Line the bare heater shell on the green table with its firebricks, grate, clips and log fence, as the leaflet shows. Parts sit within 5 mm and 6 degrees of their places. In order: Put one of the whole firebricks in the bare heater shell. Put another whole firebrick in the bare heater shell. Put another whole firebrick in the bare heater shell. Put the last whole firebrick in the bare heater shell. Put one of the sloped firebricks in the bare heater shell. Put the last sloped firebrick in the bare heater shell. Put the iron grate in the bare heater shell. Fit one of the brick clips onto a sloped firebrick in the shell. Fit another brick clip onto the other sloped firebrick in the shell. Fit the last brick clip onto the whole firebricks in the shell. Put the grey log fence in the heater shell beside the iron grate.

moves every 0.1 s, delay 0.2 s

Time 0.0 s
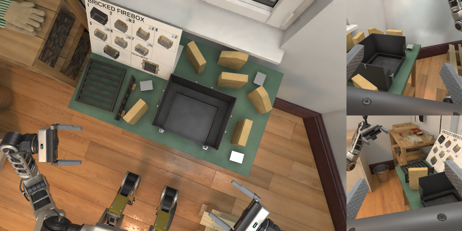C584 R533692207419511558556487581110e565749142 L418708246599513496492527404110e354756203

hold
R500497500 L500497500
R500491500e500491500 L500491500e500491500
R500482500e500482500 L500482500e500482500
R500476500e501477500 L500476500e500477501
R500475500e502476501 L500475500e499476502
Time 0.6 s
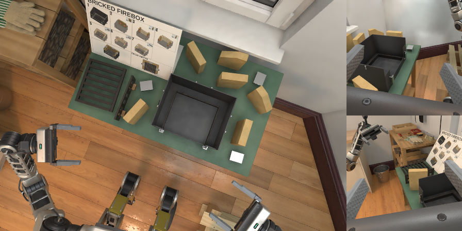C584 R533688207419511558556487581110e565744142 L418704246599513496492527404110e354752203

R500477500e501477501 L500477500e499477501
R500480500e499480499 L500481500e500480499
R500487500e497486498 L500487500e502485496
hold
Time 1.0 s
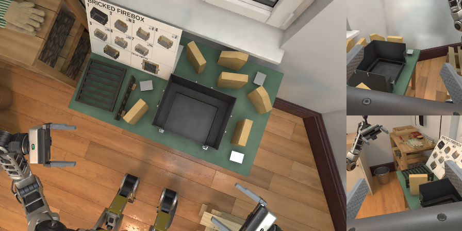C584 R533677207419511558556487581110e565735142 L418693246599513496492527404110e354743204

hold
hold
hold
hold
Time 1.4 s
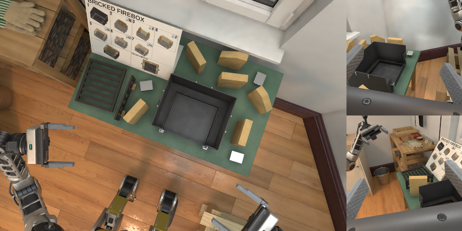C584 R533676207419511558556487581110e565733142 L418693246599513496492527404110e354741203

Re498501504
Re494505514
Re490508522
Re489508526
Re491505520
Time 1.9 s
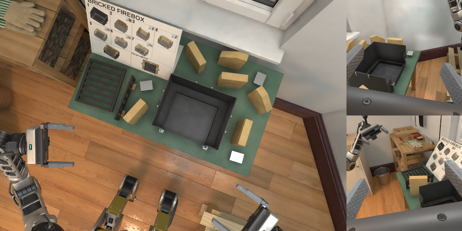C584 R533676207419511558556487582110e562735147 L418693246599513496492527404110e354741203

hold
hold
hold
B500500499
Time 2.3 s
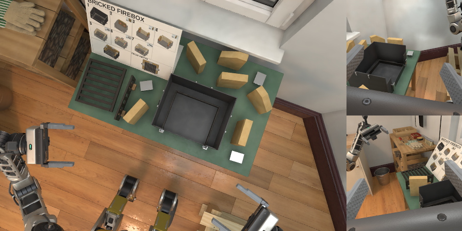C584 R533676207419511558556487581110e560737152 L418693246599513496492527404110e354741203

B500500495
B500500493
hold
B500500498
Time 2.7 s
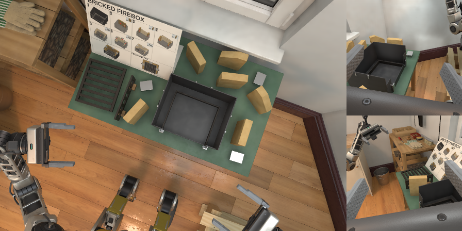C584 R534676206420511559557487581110e560736151 L419693246599513495491527404110e355741204

B500500498
B500500497
B500500495
B500500493
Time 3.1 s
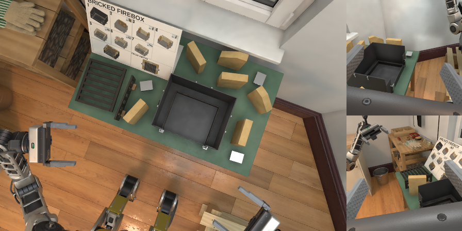C584 R534676206420511559558487580110e560736150 L420693247599513494491527404110e356741205

B500500491
B500500490
B500500489
B500500488
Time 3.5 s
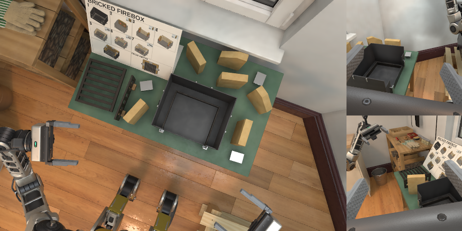C584 R536676203422511561560487579110e560736147 L422693247599513491488527404110e357741207

B500500487
B500500486
B500500485
B500500484
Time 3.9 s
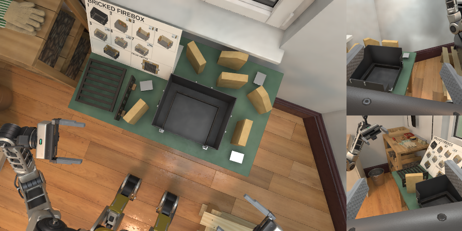C584 R538676200424511564563487577110e560736143 L426693248598513488484527405110e360741210

B500500483
B500500483
B500500483
B500500482
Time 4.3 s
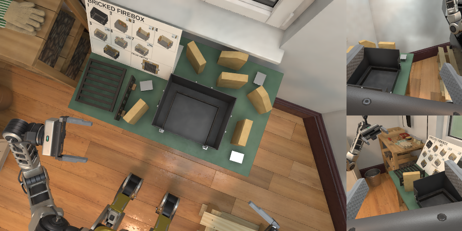C584 R541676195427511568567487573110e560736137 L432693249598513483480527406110e363741215

B500500482
B500500482
B500500483
B500500483
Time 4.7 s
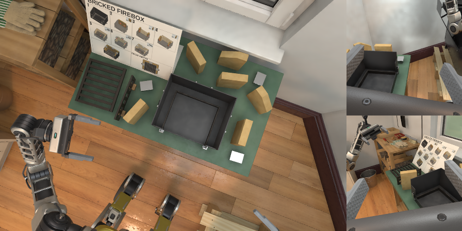C584 R543676190431511572571487570110e560736131 L437693250597513478475527407110e367741219

B500500483
B500500483
B500500484
B500500485
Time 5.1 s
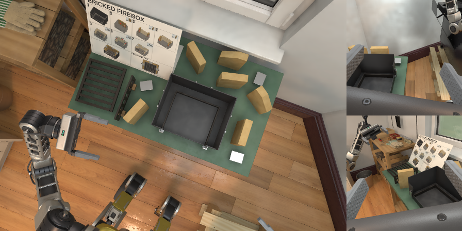C584 R546676185435511576574487565110e559736126 L443693250595513472469527409110e371741223

B500500486
B500500487
B500500489
B500500490
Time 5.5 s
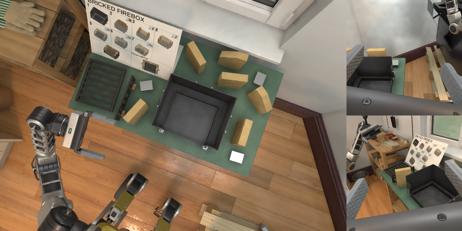C584 R547676181439511578577487562110e558736121 L448693250594513468466527410110e374741226

B500500491
B500500492
B500500493
B500500495
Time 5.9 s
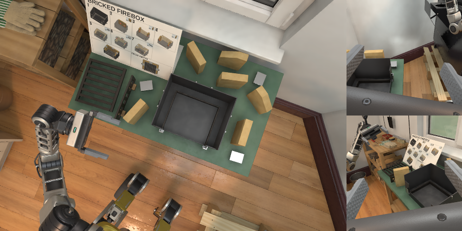C584 R548676179440511580578487561110e557736118 L450693250593513466464527411110e377741228

B500500497
hold
hold
hold
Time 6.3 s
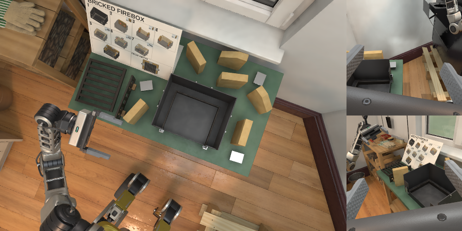C584 R549676178441511580579487560110e557736117 L451693250593513465463527411110e377741229

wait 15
R504507509498503499496
R508516519495506498489
R513526531492509497500
R518532539489512496493
R520535542488514496500
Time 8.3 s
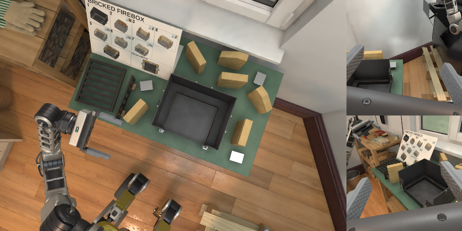C584 R552683185448518583583489554099e556737116 L451693250593513465463527411110e377741229

R520536543488514496492e501500506
R520537543488514497500e501499511
R521537543487514498493e502497513
R521537543487514498500e503496516
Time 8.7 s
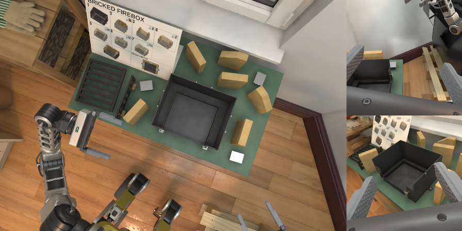C584 R561700206468538587593493537077e557737119 L451693250593513465463527411110e377741229

R520536542488514499492e502496520
R520536542488514499500e501496525
R520536542487513500493
R519535541488513501500
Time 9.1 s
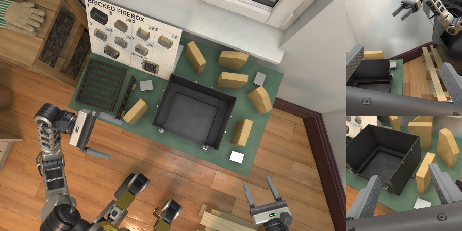C584 R568714222484552584598496521069e558735127 L451693250593513465463527411110e377741229

R517532537489512501500
R513524528491509500500
R509515518494506500500
R504507509
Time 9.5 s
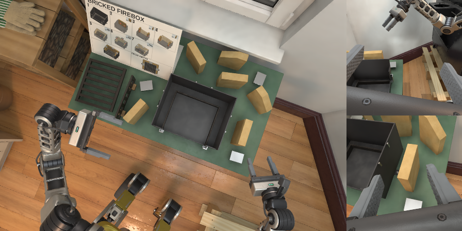C584 R576728238496566575600499505062e557732139 L451693251593513465463527411110e377741229

R501502503500502500503
R500500500500501500500
R500500500500500500495
hold
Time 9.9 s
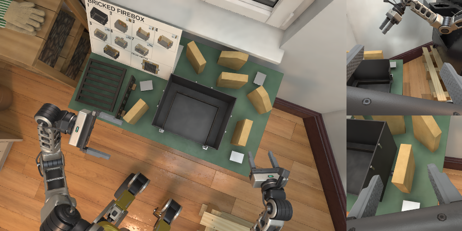C584 R576729239498567574600500503065e557731141 L451693250593513465463527411110e377741229

hold
hold
B504500498
B515500494
B530500488
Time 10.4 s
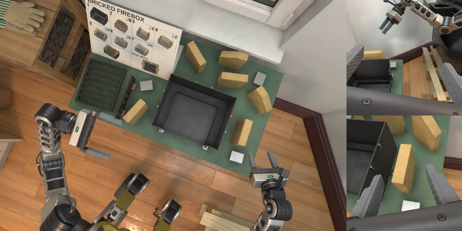C584 R577729239498567575600500503060e557731141 L452693251593513465463527411110e378741230

B544499483
B554499479
R501501500 B558499478
B555499479
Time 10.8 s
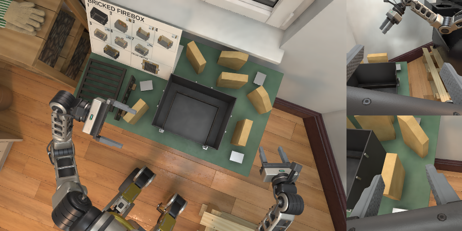C584 R592729246502567575600500498060e568731149 L467693263591513461459527413110e393741246

L500500500 B547499481
R499499499 B535499486
B520500492
hold
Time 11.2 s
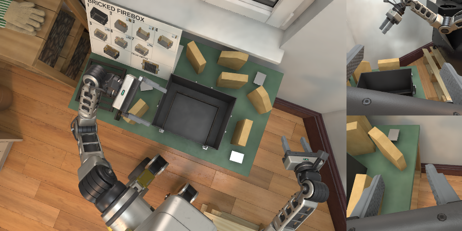C584 R611729254506567574600500493060e581731158 L488693278589513455454527416110e412741265

hold
hold
hold
hold
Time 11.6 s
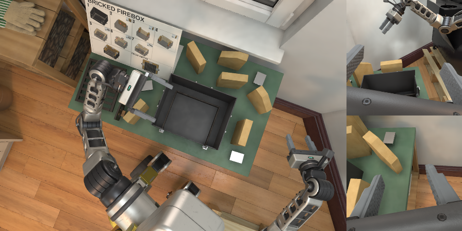C584 R612729254506567574600500492060e582731159 L489693279588513455453527416110e413741266

hold
L509506505500498502497
L519514511501496505491
L530522517501494509500
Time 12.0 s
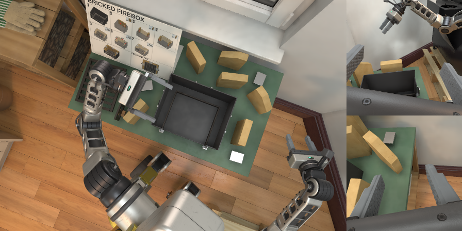C584 R612729254506567574600500492060e582731159 L490694280589514456454526415109e413741266

L538528522501492511493
L542530525501490512500
L543531525500490513494
L543532525500490513500
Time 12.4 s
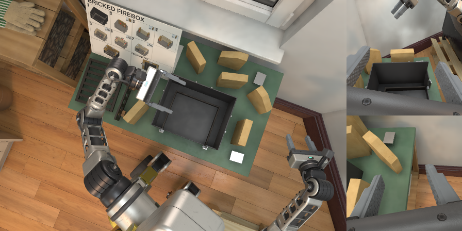C584 R612729254506567574600500492060e582731159 L508706290590530467461520410088e415737272

L543532526500490512493e525493517
L542531526500491512500e532495515
L542531525500491513494e536495514
L542532525499491513500
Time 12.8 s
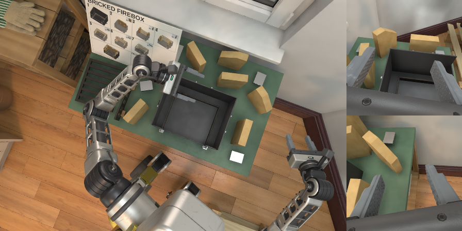C584 R612729254506567574600500492060e582731159 L524718299587545477468514406081e425733279

L543532525499491513493
L543531525499492513500
L542530524498492512494
L541530523498492512500
